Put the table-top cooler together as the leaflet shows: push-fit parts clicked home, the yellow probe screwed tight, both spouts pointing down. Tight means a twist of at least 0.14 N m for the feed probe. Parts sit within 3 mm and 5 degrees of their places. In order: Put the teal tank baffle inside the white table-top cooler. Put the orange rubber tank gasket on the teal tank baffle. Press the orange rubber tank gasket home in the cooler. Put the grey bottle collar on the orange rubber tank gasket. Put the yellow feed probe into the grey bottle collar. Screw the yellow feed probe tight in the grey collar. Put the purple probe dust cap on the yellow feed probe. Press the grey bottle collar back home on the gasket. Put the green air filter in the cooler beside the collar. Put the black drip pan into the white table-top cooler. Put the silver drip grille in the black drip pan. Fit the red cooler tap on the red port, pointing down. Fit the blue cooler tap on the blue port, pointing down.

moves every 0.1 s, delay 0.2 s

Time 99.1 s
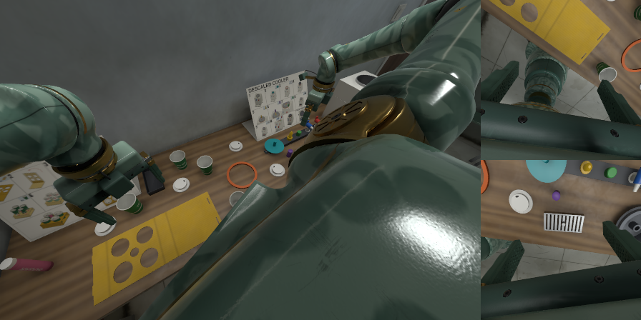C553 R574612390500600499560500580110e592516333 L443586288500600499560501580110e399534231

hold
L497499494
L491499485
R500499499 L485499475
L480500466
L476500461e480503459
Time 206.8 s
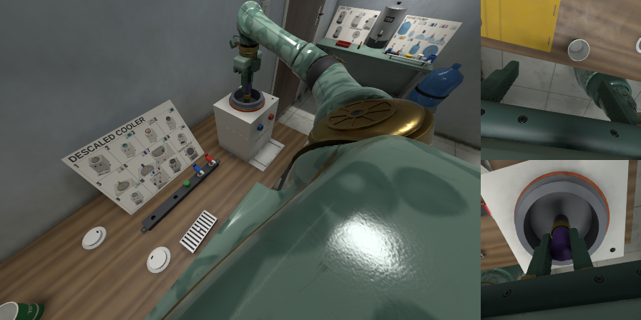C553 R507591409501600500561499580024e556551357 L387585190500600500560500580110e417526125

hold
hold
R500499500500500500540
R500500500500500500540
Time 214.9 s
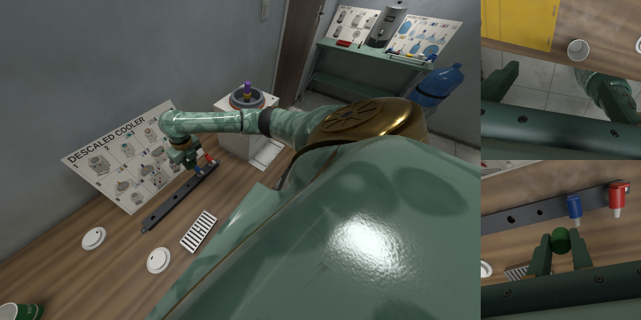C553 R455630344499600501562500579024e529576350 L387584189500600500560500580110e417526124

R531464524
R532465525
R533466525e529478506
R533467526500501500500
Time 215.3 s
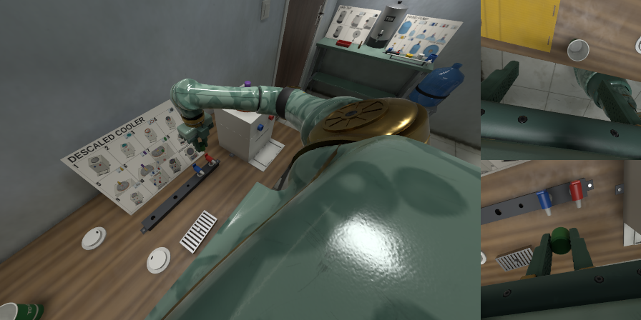C553 R468614355499600500563500578024e542564355 L387584189500600500560500580110e417526124

R534469526
R535471527
R536473527
R536474528
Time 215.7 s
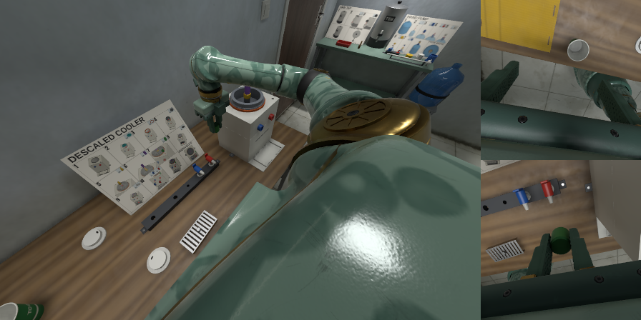C553 R482600366499600500563500577024e555555356 L387585189500600500560500580110e417526124

R537476529
R537478530
R538481530
R539485531501499499500
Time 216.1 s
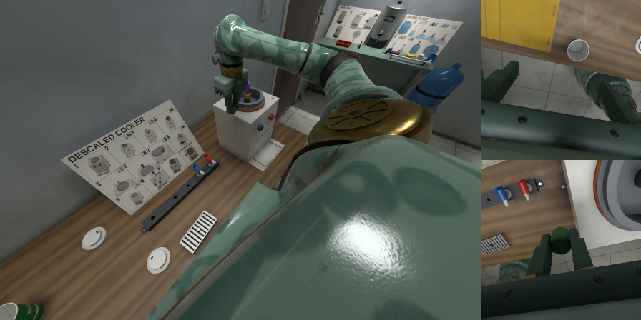C553 R498590378499600500563501577024e567546354 L387585189500600500560500580110e417526124

R539489532
R539493533
R539498534500499500500
R537505534
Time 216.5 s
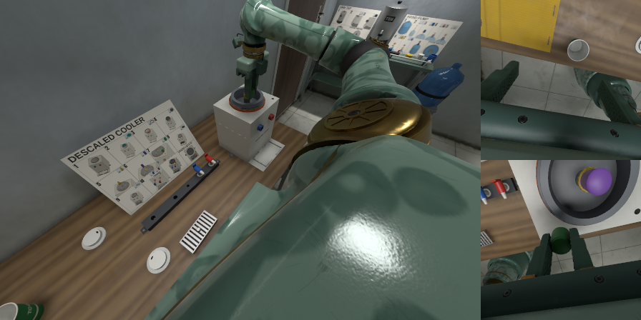C553 R514584392500600500563500578024e574540351 L387585189500600500560500580110e417526124

R536511533501499500500
R529515528
R523516523
R516514517
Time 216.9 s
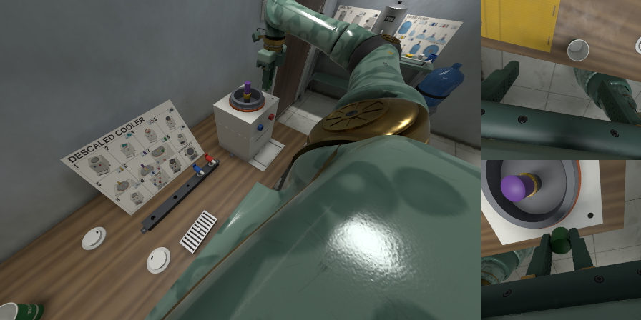C553 R530587407499600499561501579024e575540350 L387584189500600500560500580110e417526124

R510510511501499499500
R504506505
R501502501
R500500500
